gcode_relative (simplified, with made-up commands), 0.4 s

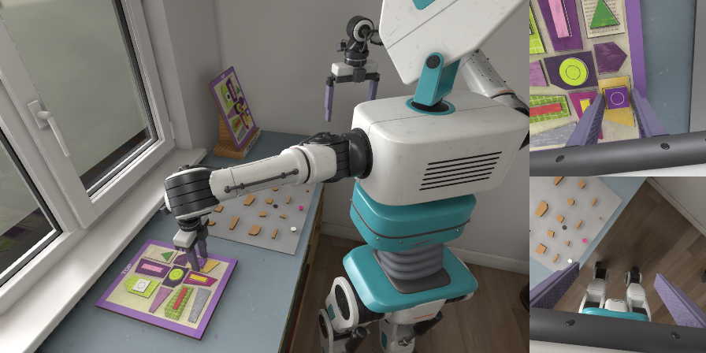R 370 40 1151, 0 0 -100, 0 -100 0, 128. L 189 589 790, 0 0 -100, 87 -49 0, 45. Base. Camera -491 485 1590, 80 -14 -59, -21 -98 -4

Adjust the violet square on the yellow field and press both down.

T2 G91 G1 X-0.2 Y0.9 Z3.9 A0.0 B0.0 C0.0 S50.1
